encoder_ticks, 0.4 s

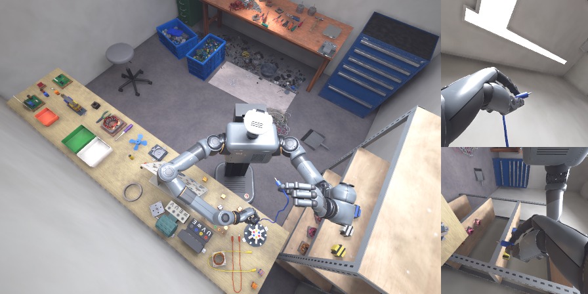R joints 88 74 -98 116 -6 35 20, 480 26 358, 49 67 -56, -78 62 6, 0, tips 24 40 123, 25 63 123, 6 40 65, -13 37 60. L joints 86 42 -4 86 137 -45 -21, 444 10 910, -14 -98 -15, 6 14 -99, 0, tips 26 -40 123, 25 -64 125, 6 -40 65, -13 -37 59. Torso joints 731. Base. Camera 590 -193 1517, -43 2 -90, -1 100 2
3053,2886,931,3364,1976,2442,2276,0,24,40,123,25,63,123,6,40,65,-13,37,60,3024,2531,1998,3028,3608,1531,1814,0,26,-40,123,25,-64,125,6,-40,65,-13,-37,59,731,0,0,2048

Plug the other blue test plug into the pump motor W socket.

3051,2950,930,3398,1966,2450,2286,0,27,58,116,24,46,117,6,41,65,-13,37,59,3016,2502,2005,3017,3599,1474,1751,0,27,-61,115,24,-47,119,6,-39,65,-13,-37,60,731,0,0,2048
